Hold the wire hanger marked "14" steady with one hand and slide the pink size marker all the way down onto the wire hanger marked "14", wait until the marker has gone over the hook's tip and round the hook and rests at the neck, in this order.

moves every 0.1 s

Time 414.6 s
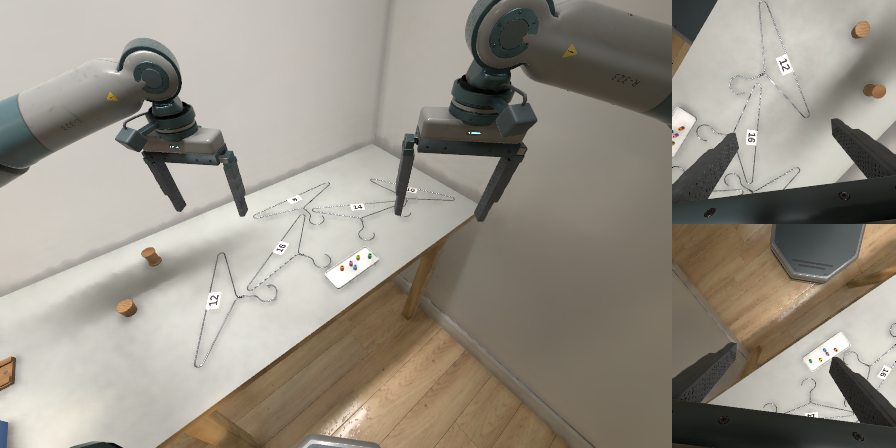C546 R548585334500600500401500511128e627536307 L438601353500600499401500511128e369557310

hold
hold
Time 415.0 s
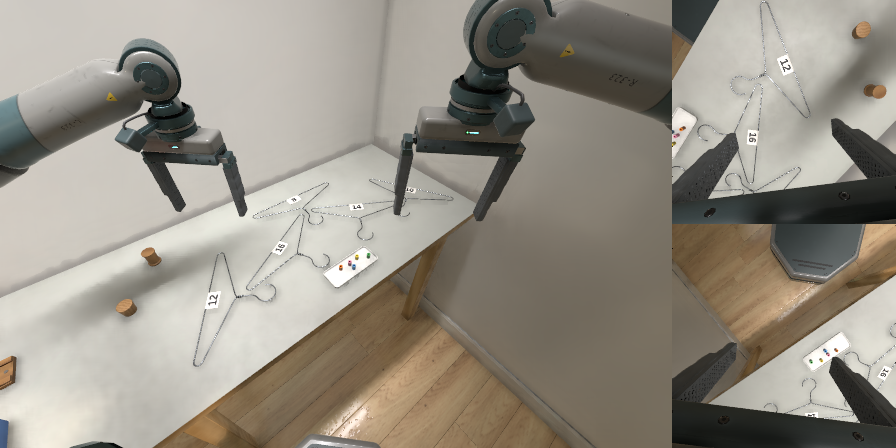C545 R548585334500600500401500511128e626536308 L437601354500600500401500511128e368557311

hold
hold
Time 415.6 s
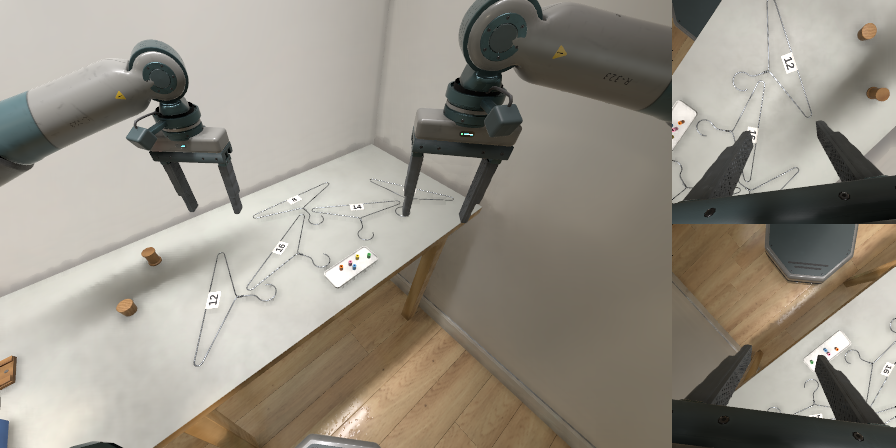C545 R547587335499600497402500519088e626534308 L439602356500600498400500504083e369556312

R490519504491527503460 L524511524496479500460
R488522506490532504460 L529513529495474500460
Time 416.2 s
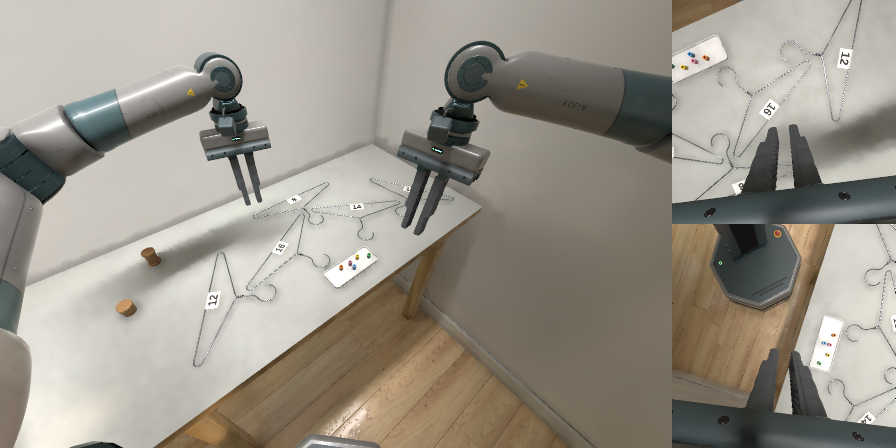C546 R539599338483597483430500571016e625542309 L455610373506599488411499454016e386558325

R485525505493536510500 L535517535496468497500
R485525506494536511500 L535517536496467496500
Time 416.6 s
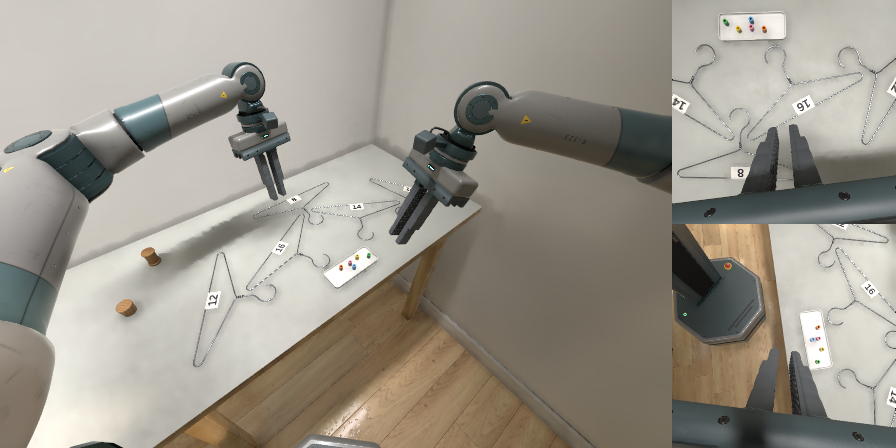C546 R534608340464592487467500594016e631551306 L467617385516598485435499424016e398561332

R485526505497536513500 L536517536498468494500
R485526506499536514500 L535517535498468494500
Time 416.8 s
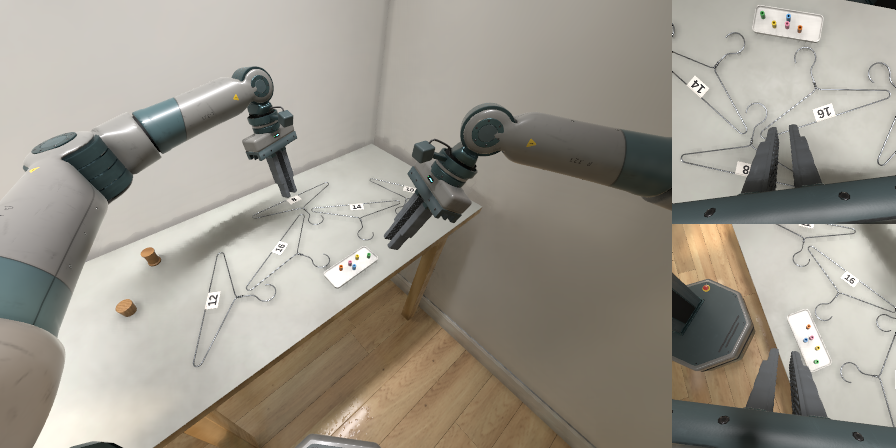C546 R531613341455589494488500599016e634556303 L474620392521597487451499413016e404563335

R485525506501536514500 L534517535499467494500
R485526506502536513500 L535517536499467493500
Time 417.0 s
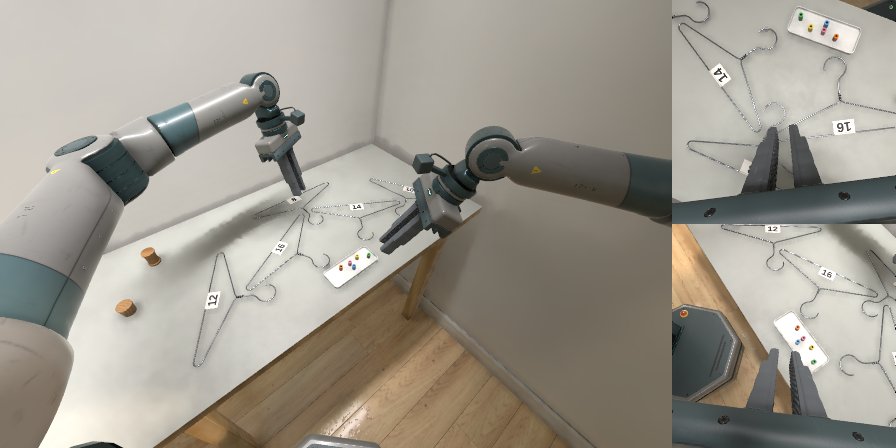C546 R529618343448585505510500599016e638560300 L479623398526596490469499405016e409566336

R485525505503536513500 L535517536500468493500
R485526505504536513500 L534523535501469493500
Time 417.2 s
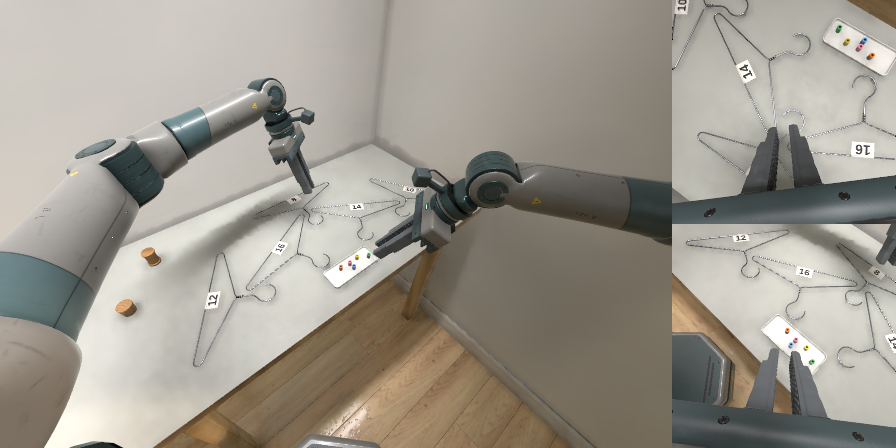C545 R526623344445581519531500595016e640565297 L486626405532595495488499401016e413568338

R485526505506535513500 L531529533501471494500
R486530504508533513500 L523536524501478495500
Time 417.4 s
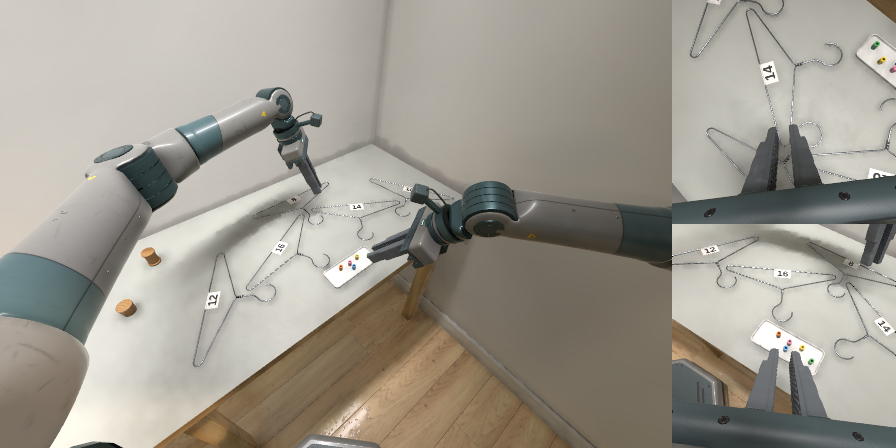C545 R524628345444576533550500586016e641571295 L491632410535594500505499400016e418571339

R488534503509529512500 L514540515501486497500
R493534501508522511500 L506537506502493498500
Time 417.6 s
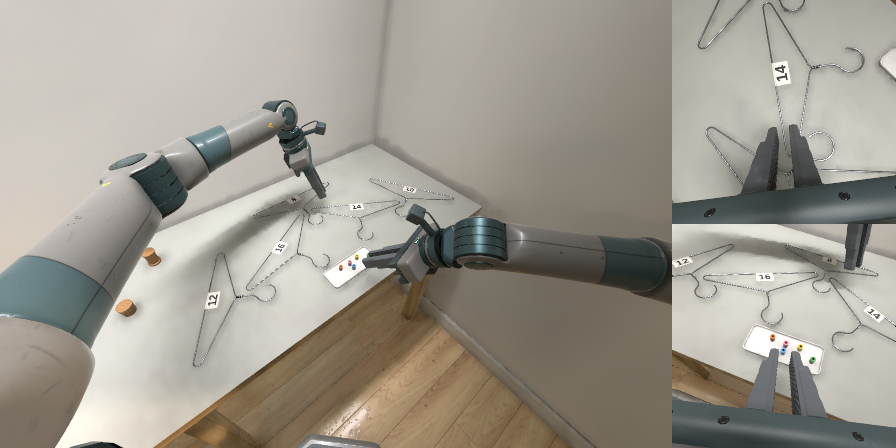C545 R522634345446570546564500577016e640583293 L493639413536593503512499401016e421574339

R496528500507515508500 L502529502
R500518500505508505500 L499516500
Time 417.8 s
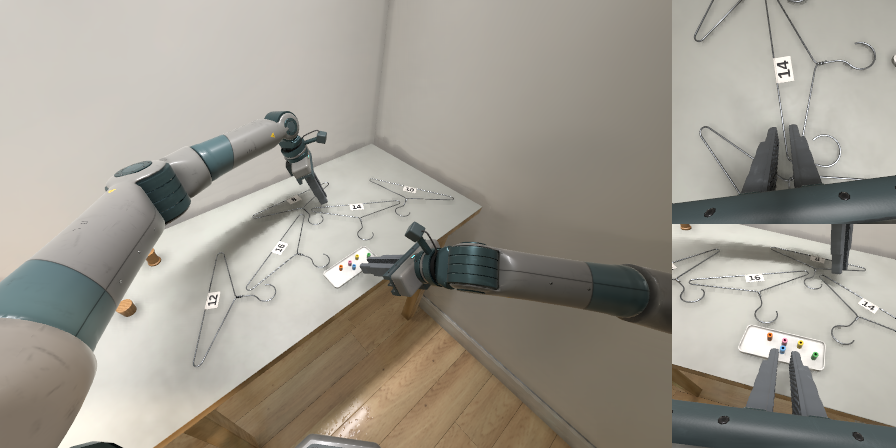C545 R521639346446566553570500571016e640593289 L494644413537593505514499401016e421578338

L499507499
R500502500
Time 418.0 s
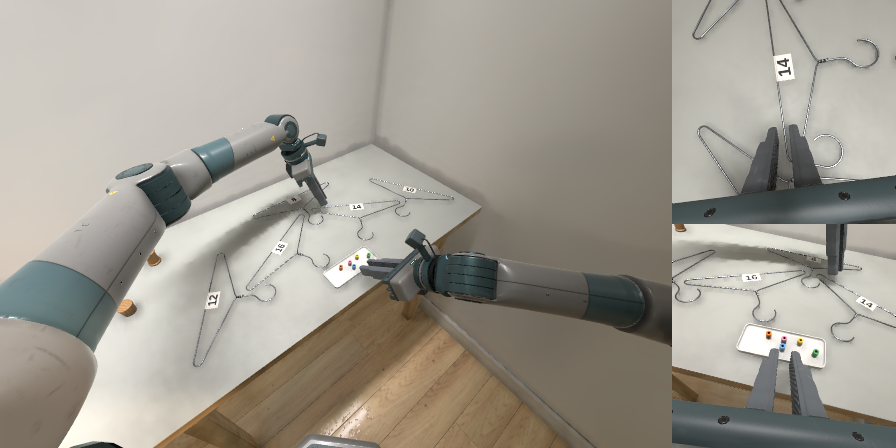C545 R522640346446564554571500570016e640597287 L494645413537593505514500401016e421579338

hold
hold
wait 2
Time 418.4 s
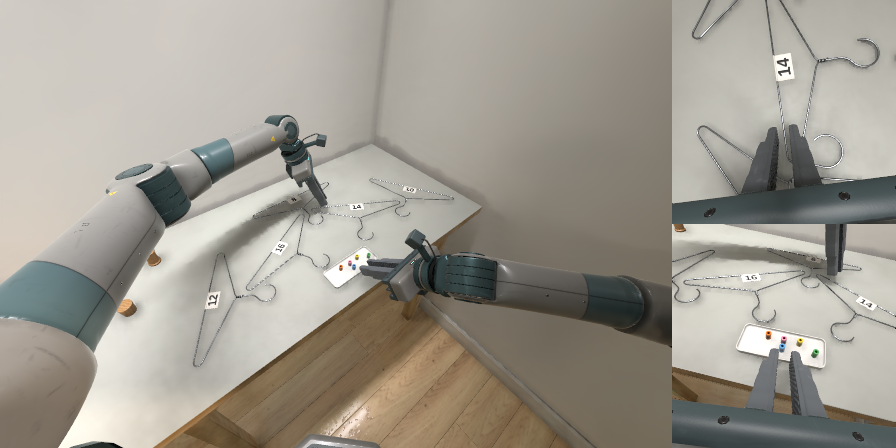C545 R521640346446564555571500570016e639597287 L494645413537593505514500401016e421579338

L499498498
R499499499 L499497498
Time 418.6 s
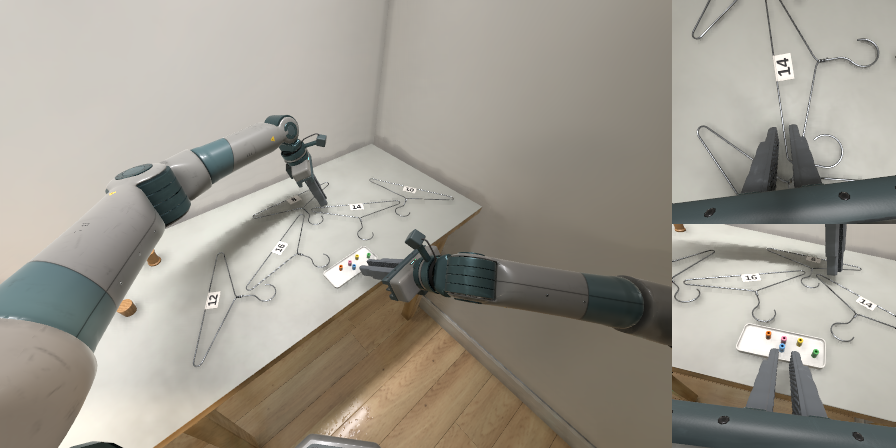C545 R521640346446564555571500570016e639597287 L493645413537593505514500401016e421579338

hold
hold
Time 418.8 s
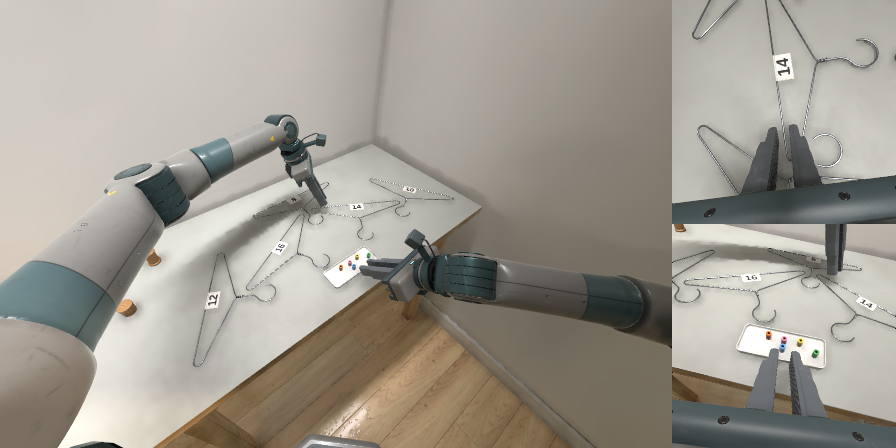C545 R521640346446564555571500570016e639597287 L493645413537593505514500401016e421579338

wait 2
L499501499
L499503499
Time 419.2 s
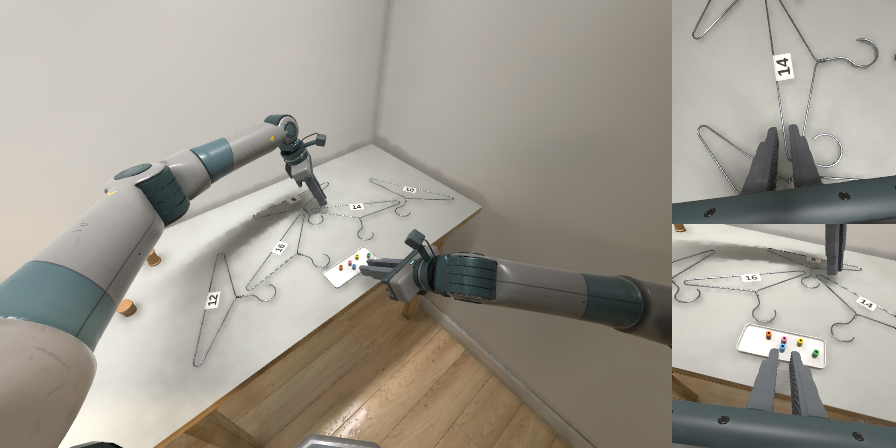C545 R521640346446564555571500570016e639597287 L493645413537593505514500401016e421579338

L499506500
L500506500
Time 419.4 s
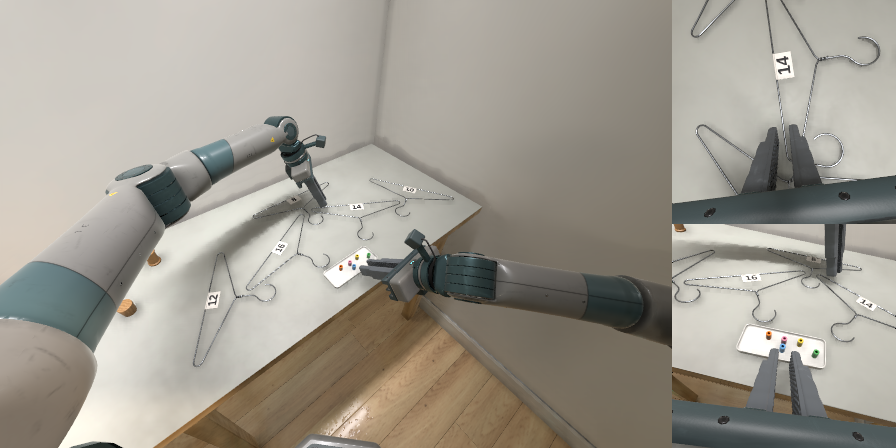C545 R521640346446564555571500570016e639597287 L493646413537593505514500401016e421579338

L500506499
L500506498
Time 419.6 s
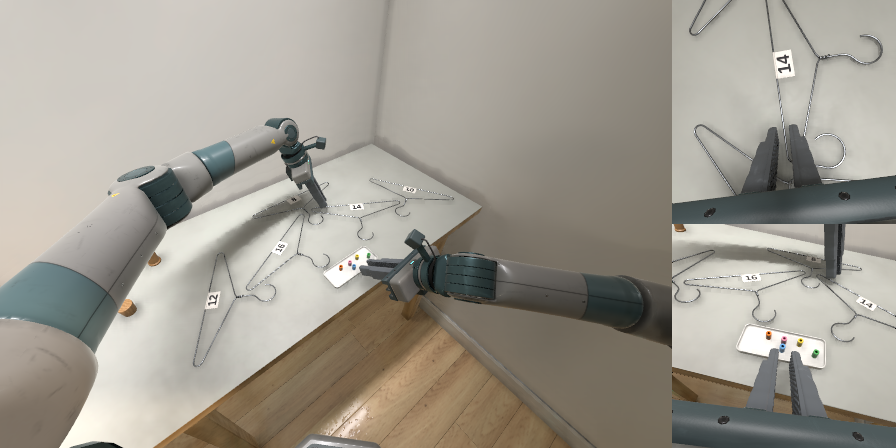C545 R521640346446564555571500570016e639597287 L493647413537593505514500401016e422580338

L499505498
L499504499
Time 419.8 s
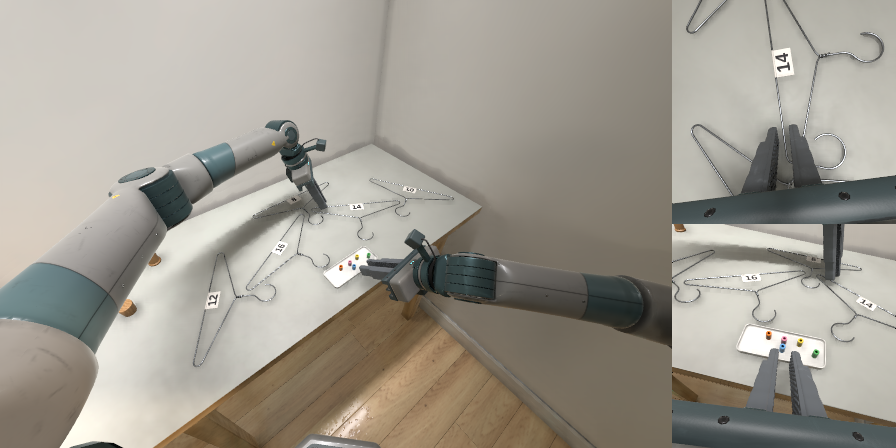C545 R521640346446564555571500570016e639597287 L493649413537593505514500401016e422581338

L499503500
L500502499
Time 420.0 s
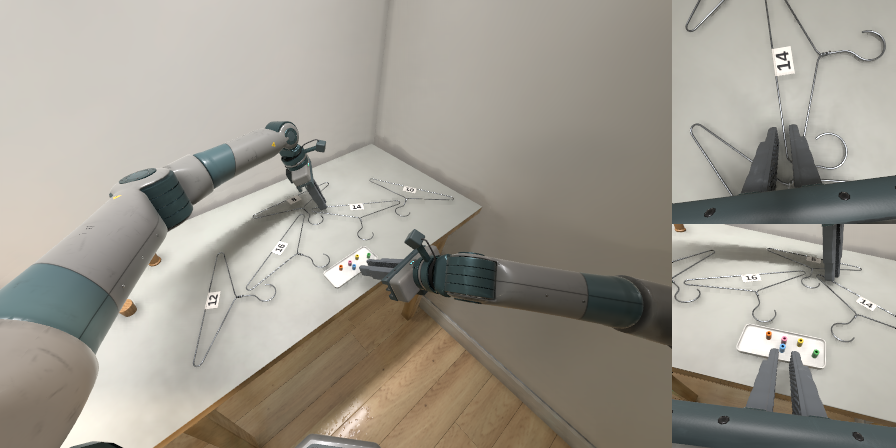C545 R521640346446564555571500570016e639597287 L493649413537593505514500401016e422581338

L500502499
L500501499
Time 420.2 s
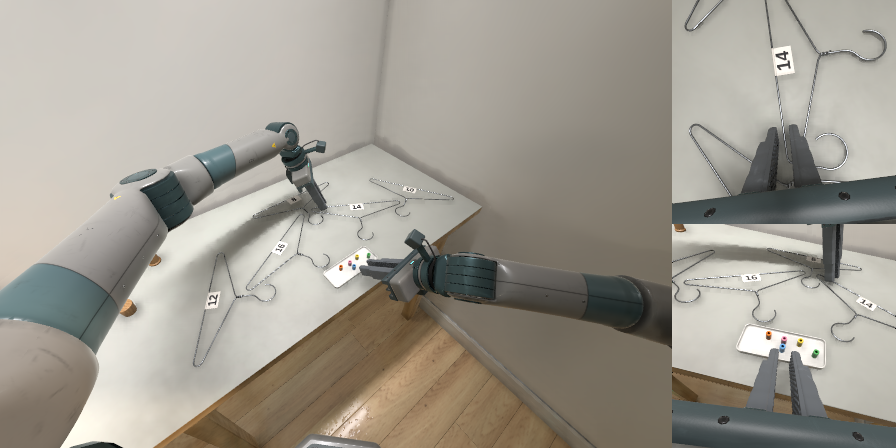C545 R521640346446564555571500570016e639597287 L493650413537593505514500401016e422581338

L500502499
hold
L500502499
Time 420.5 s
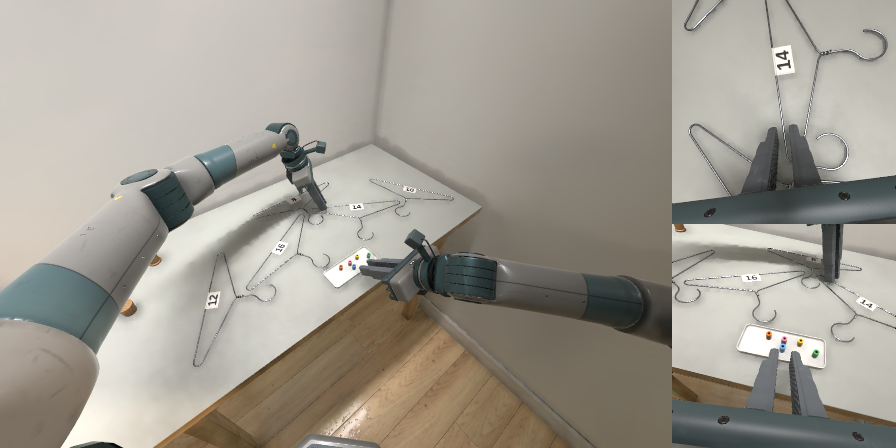C545 R521640346446564555571500570016e639597287 L493650413537593505514500401016e422582338

R500499499 L500503499
L500499499
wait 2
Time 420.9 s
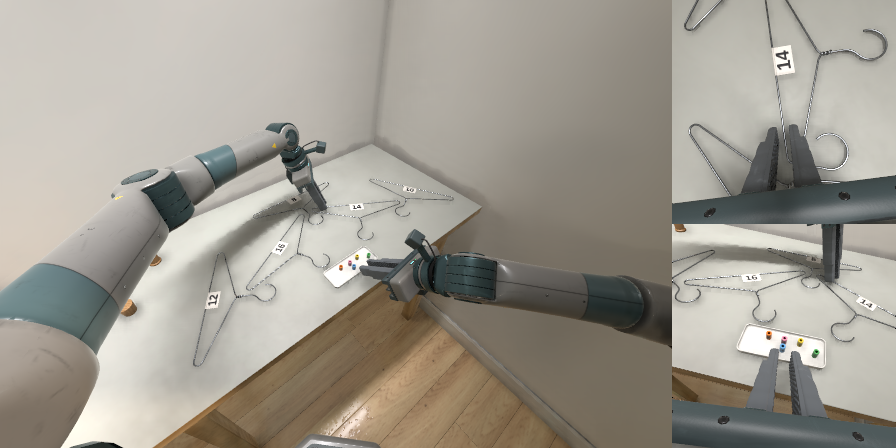C545 R521640346446564555571500570016e639597287 L493650413537593505514500401016e422582338

hold
hold
hold
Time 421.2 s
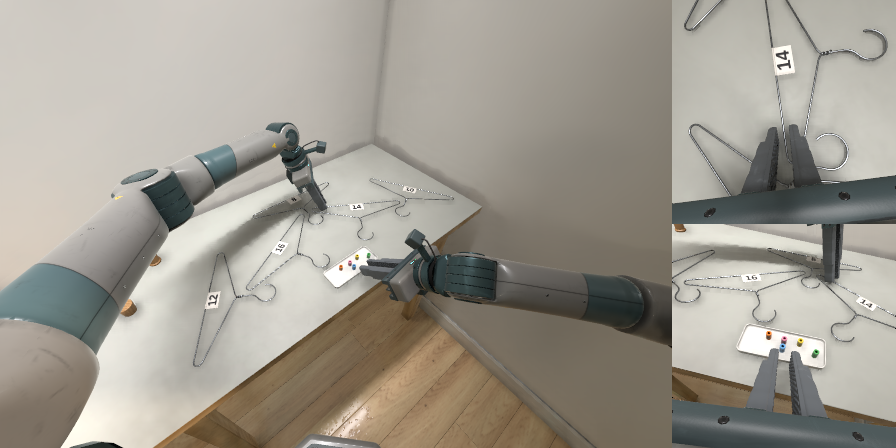C545 R521640346446564555571500570016e639597287 L493650413537593505514500401016e422582338

R494500504 L499499498500500500484
R489500509
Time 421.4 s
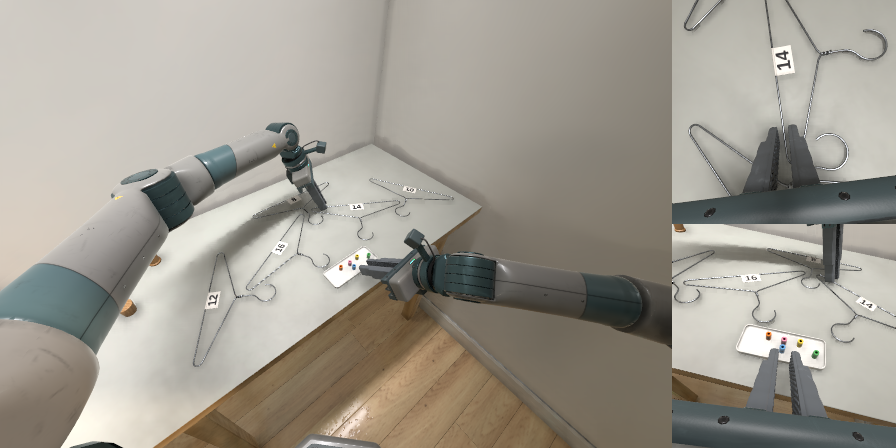C545 R520640347446564555571500570016e639597287 L493650413537593505514500401002e422582338

R483500514
R480500516
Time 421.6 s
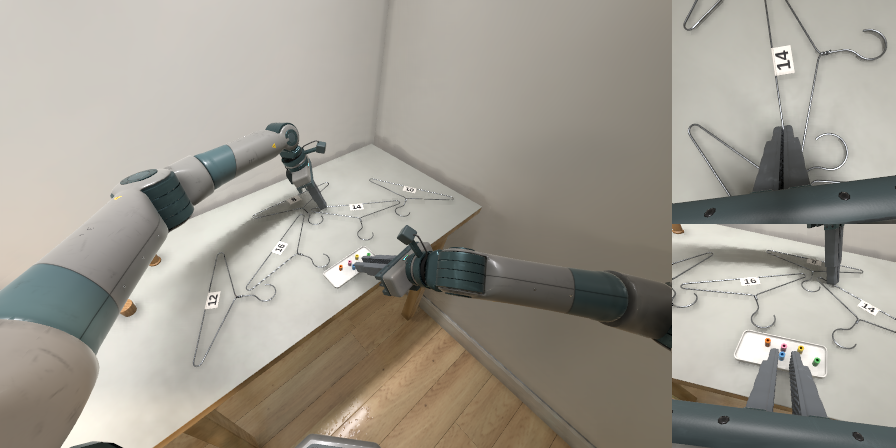C545 R518640349446564555571500570016e636598290 L493650413537593505514500401001e422582338

R479501518
R479503517e479503519 L500499499
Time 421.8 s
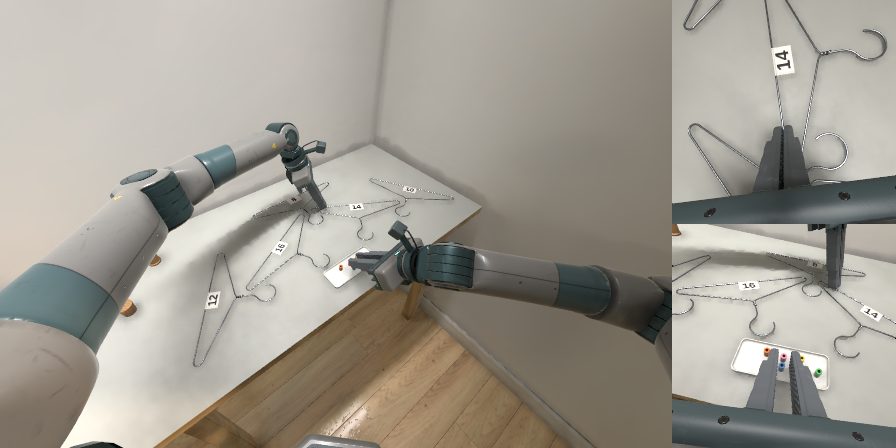C545 R514641352446564554571500570016e633599293 L493650413537593505514500401001e422582338

R483508514
R488512509
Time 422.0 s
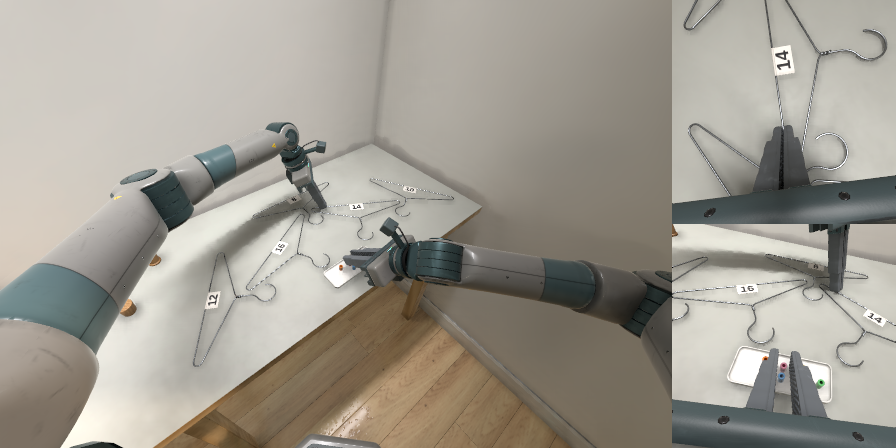C545 R512642355446564555571500570016e630599296 L493650413537593505514500401001e422581338

R493513504
R497511501
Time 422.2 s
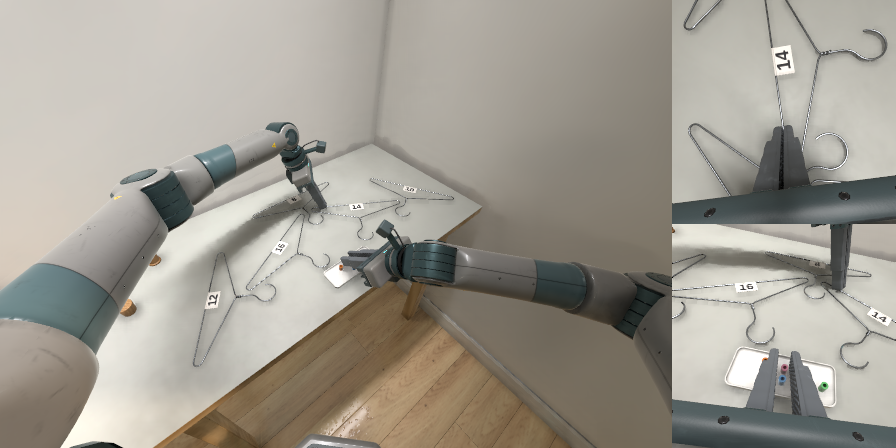C545 R510645356446564554571500570016e628601296 L493650413537593505514500401001e422581338

R499507499
L500499499
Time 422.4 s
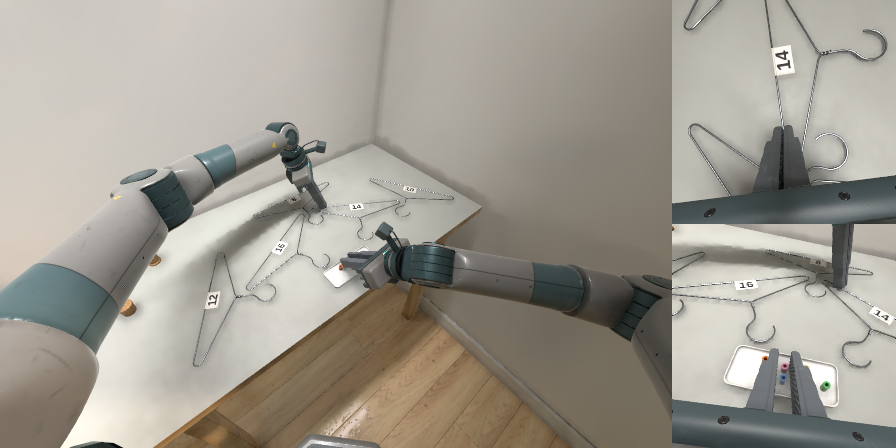C545 R510646356446564555571500570016e628602296 L493650413537593505514500401001e422581338

hold
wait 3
R501499500
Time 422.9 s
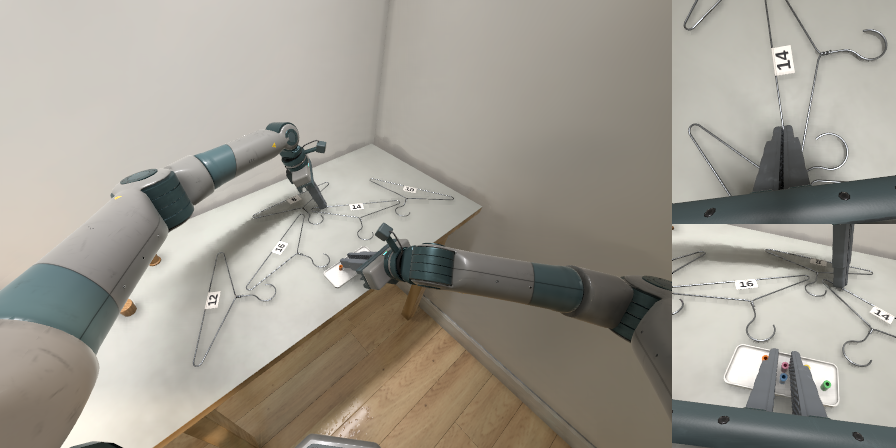C545 R510646356446564555571500570016e628603296 L493650413537593505514500401001e422581338

R502499501
hold
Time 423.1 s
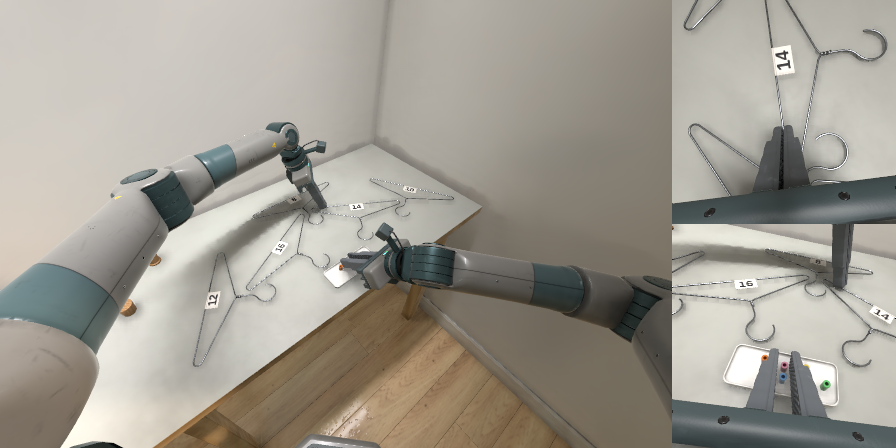C545 R510646356446564555571500570016e628602295 L493650413537593505514500401001e422581338

hold
hold
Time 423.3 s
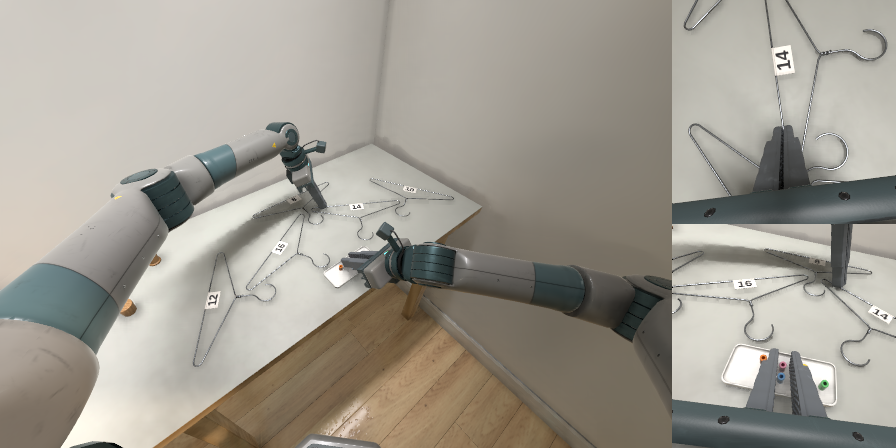C545 R510646356446564555571500570016e628602295 L493650413537593505514500401001e422581338

R500499499501500500497
R500499499501500500496
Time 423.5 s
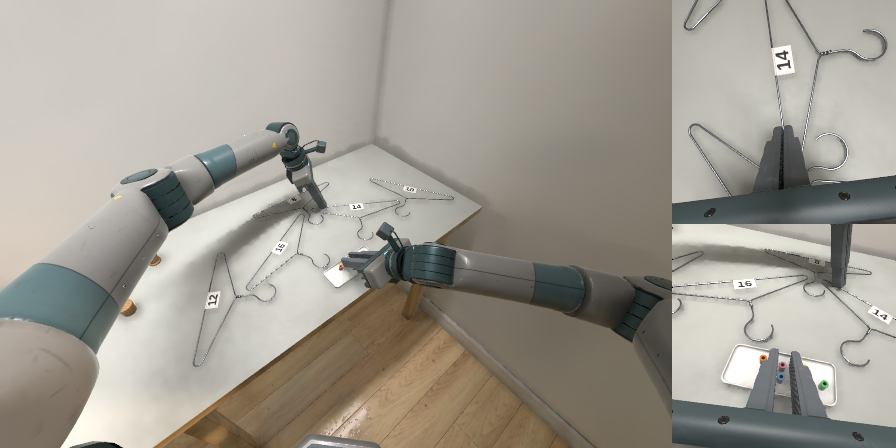C545 R510646356446564555571500570012e628602295 L493650413537593505514500401001e422581338

hold
R499499499500500500497
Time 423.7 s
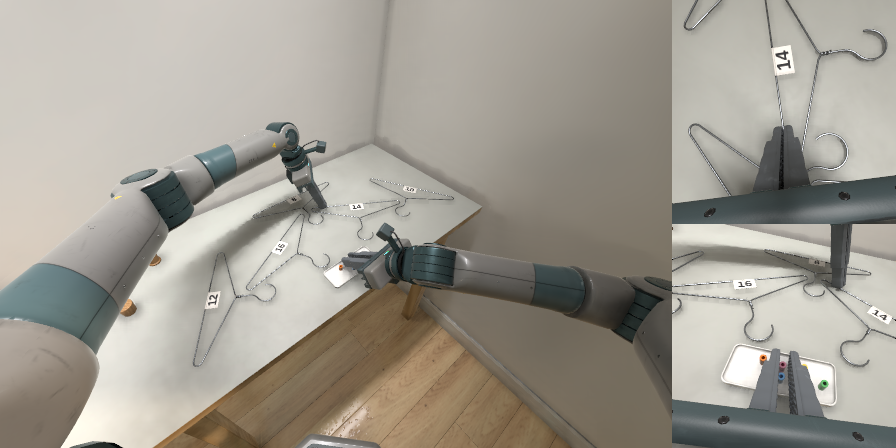C545 R510646356446564555571500570009e628603295 L493650413537593505514500401001e422581338

hold
hold
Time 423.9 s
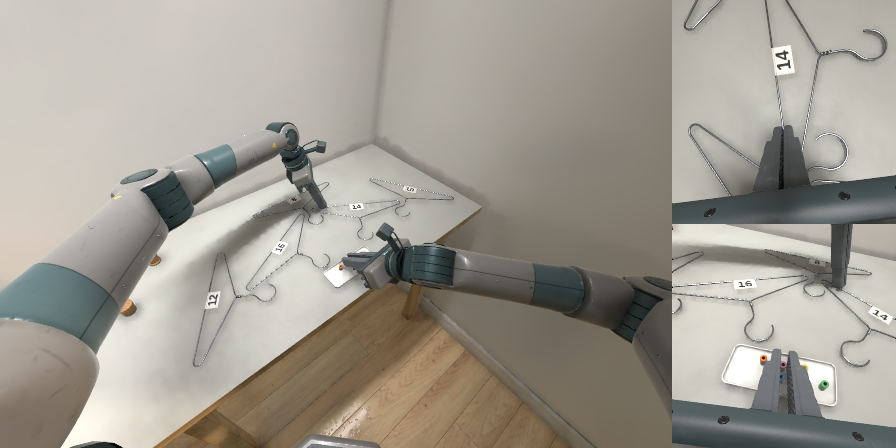C545 R510646356446564555571500570009e628603295 L493650413537593505514500401001e422581338

hold
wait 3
R500490499
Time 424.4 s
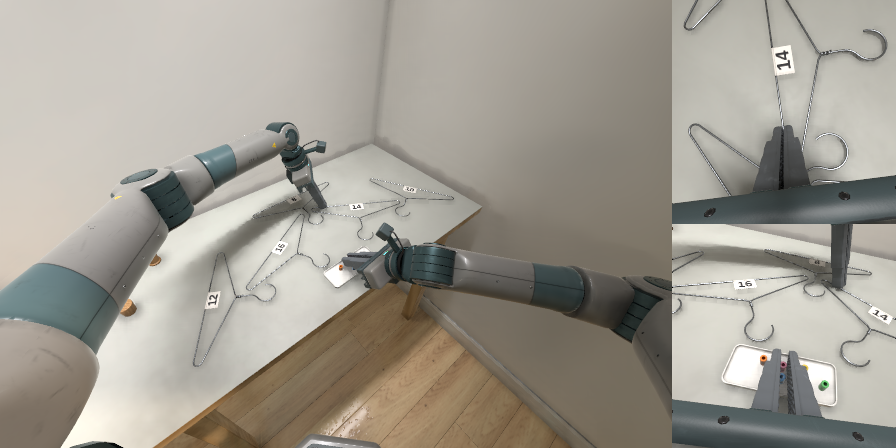C545 R510646356446564555571500570009e628603295 L493650413537593505514500401001e422581338

R500480500500499500500
R502468502498494499500e506466513
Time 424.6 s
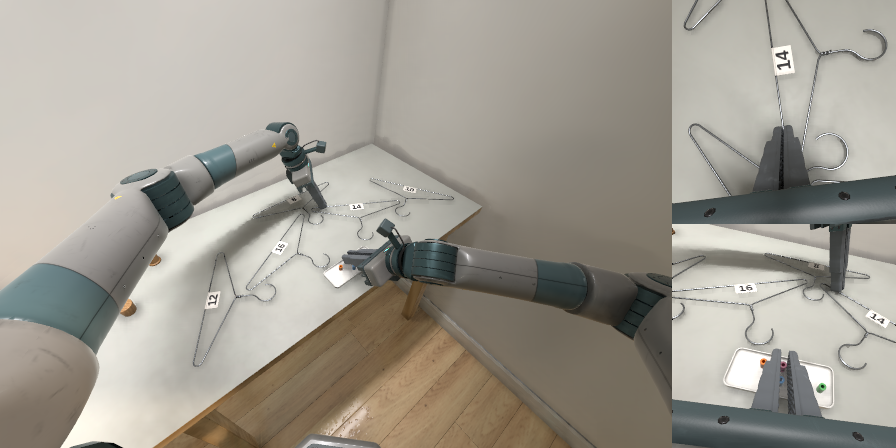C545 R510642356446564554571500570009e628601296 L493650413537593505514500401001e422581338

R503464504497488497500e509449517
R505472506495481494500e510438519
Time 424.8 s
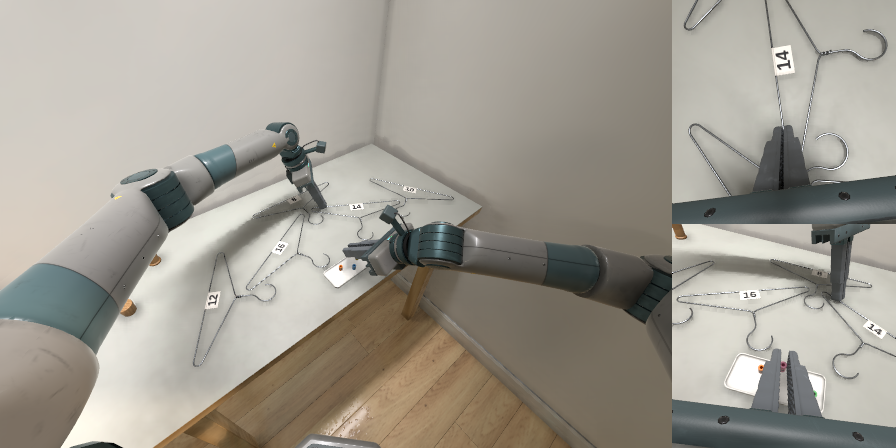C545 R511636357443566549565500576009e630594299 L493650413537593505514500401001e422582338

R507486508494476492500e505437519
R508495510494472491500
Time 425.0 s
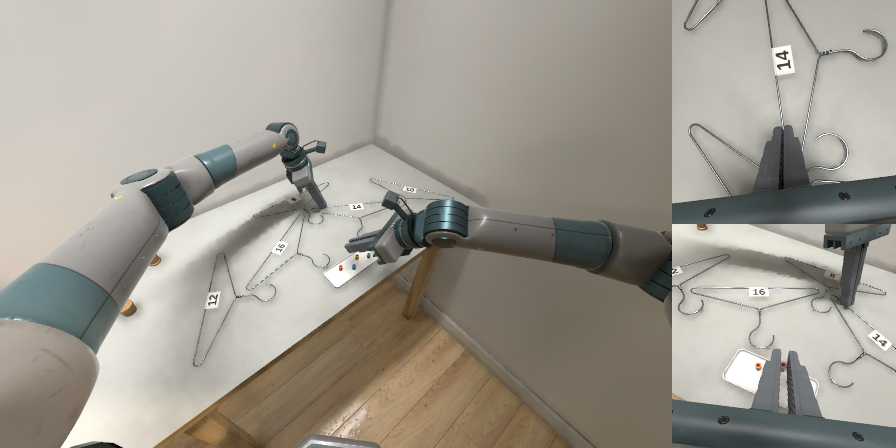C545 R512635359441571538553500585009e631583302 L493650413537593505514500401001e422581338

R508497511495471491500
R508498511496470491500
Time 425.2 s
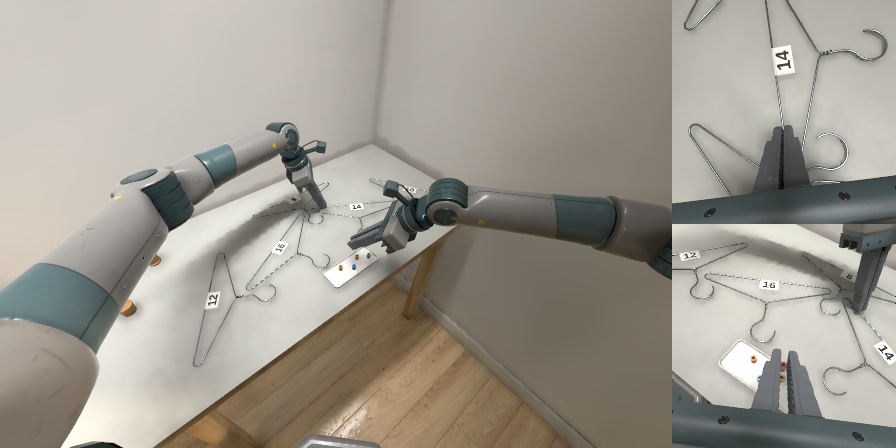C545 R514635361439575525537499593009e630574305 L493650413537593505514500401001e422581338

R508499511497469490500
R508499510497468489500
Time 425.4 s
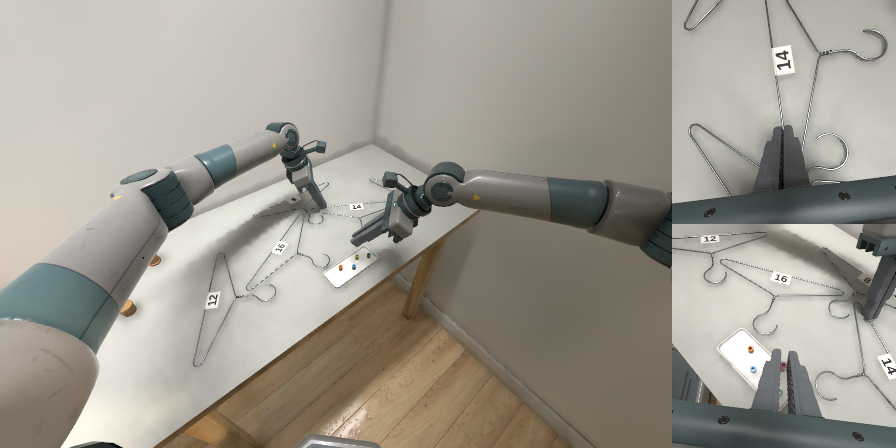C546 R515635363441579513520499598009e627570308 L493650413537593505514500401001e422581338

R507499510498468488500
R507499509499467488500
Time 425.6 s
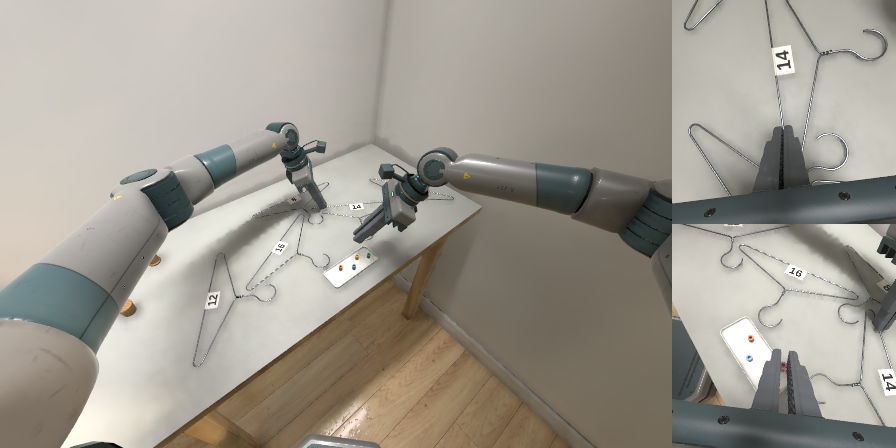C546 R517635365445584500501500600009e622568312 L493650413537593505514500401001e422581337

R507500509501467488500
R508499510502467489500
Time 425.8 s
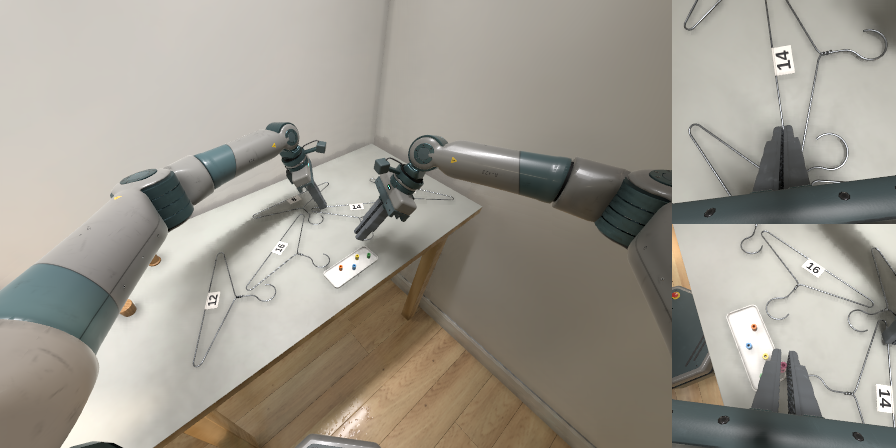C546 R518635367450586492485500599009e615567316 L493650413537593505514500401001e422581337

R508500510504468489500
R509500511505468489500
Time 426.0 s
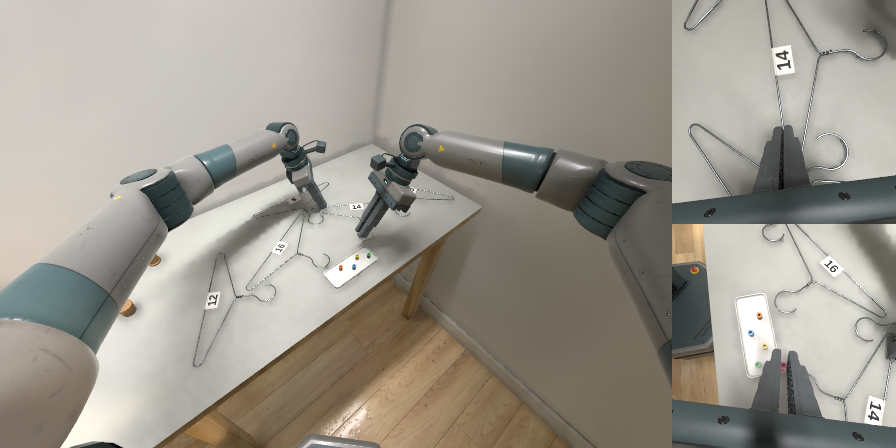C546 R519635369460590484462500592009e609566319 L493650413537593505514500401001e422581337

R509501511506468489500
R509500511507468489500
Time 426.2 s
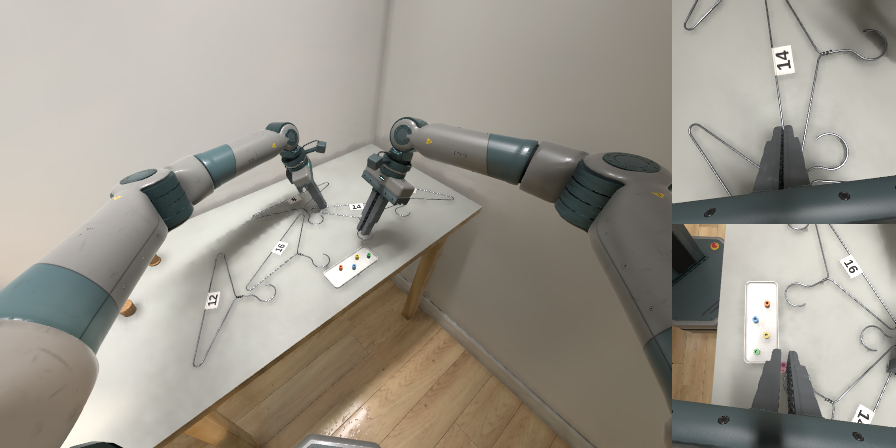C546 R521635371469593480445500583009e602564322 L493650413537593505514500401001e422581337

R509500511508468490500
R509500511509468491500
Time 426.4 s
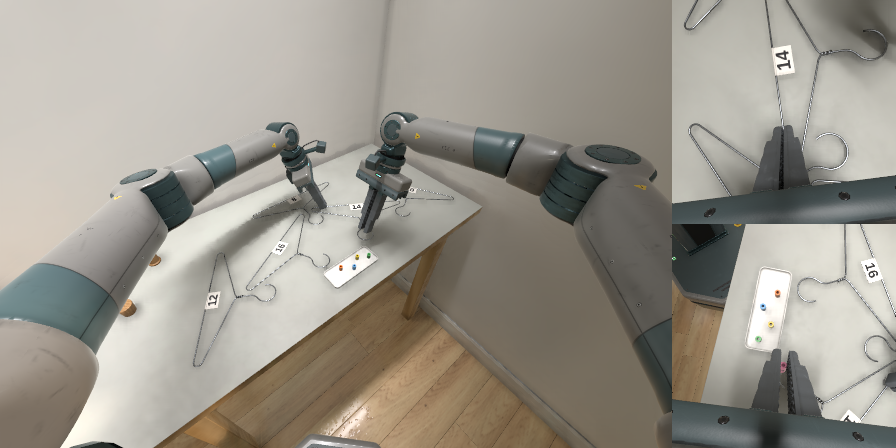C546 R523635373478595479430500571009e596563324 L493650413537593505514500401001e422581337

R509501511509468492500
R509500511510468493500
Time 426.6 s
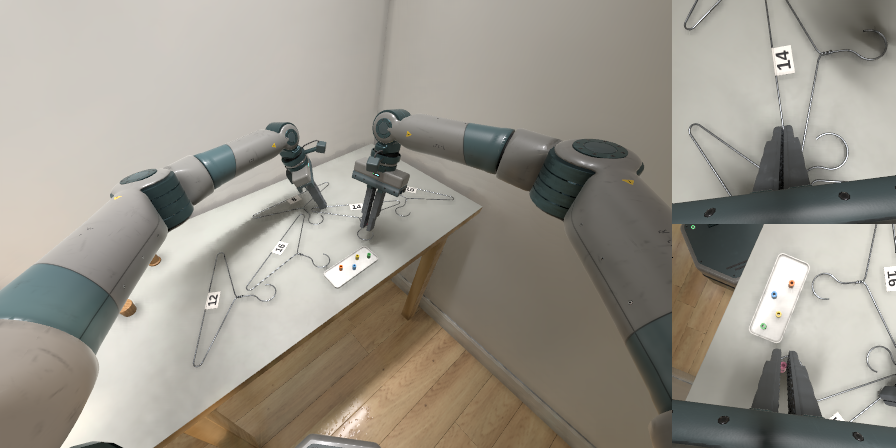C546 R524636375487597481417500556009e592561326 L493650413537593505514500401001e422581337

R509500511511468494500e486491504
R509500511511468495500e490490503
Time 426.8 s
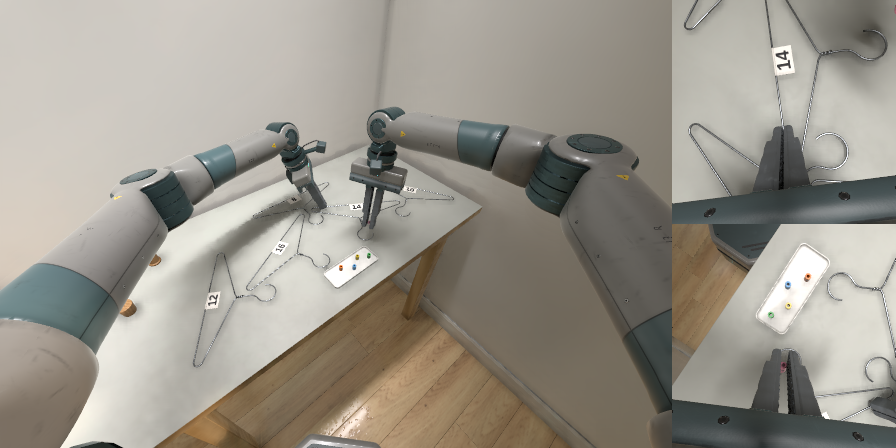C546 R525636377492598484410499543009e590560326 L493650413537593505514500401001e422581337

R509501511512468496500
R509500511512468497500
